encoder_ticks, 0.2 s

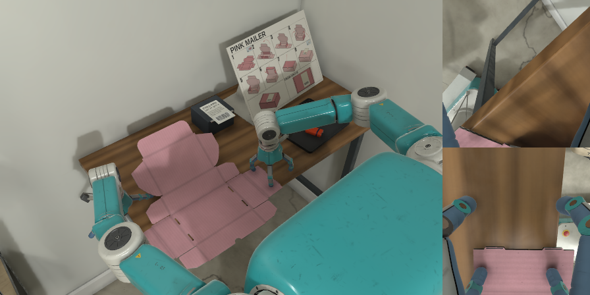R joints 64 46 -74 90 70 -87 -76, 478 -261 823, 0 -20 -98, -68 71 -14, 107, tips 0 -60 123, 59 0 123, 0 60 122, -59 0 123. L joints 70 24 -64 35 80 -71 -160, 626 210 813, 8 -12 -99, 100 -1 9, 126, tips 0 105 99, 104 0 100, 0 -104 100, -102 0 102. Torso joints 455. Base. Camera -144 467 1841, 55 -46 -70, -64 -77 -1
2773,2575,1210,3071,2840,1055,1183,107,0,-60,123,59,0,123,0,60,122,-59,0,123,2844,2320,1317,2444,2961,1239,233,126,0,105,99,104,0,100,0,-104,100,-102,0,102,455,0,0,2048

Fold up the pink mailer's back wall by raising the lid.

2770,2557,1193,3054,2823,1052,1193,106,0,-59,123,60,0,123,0,59,124,-60,0,123,2847,2314,1318,2433,2962,1238,228,126,0,105,99,105,0,99,0,-105,99,-105,0,98,454,0,0,2048
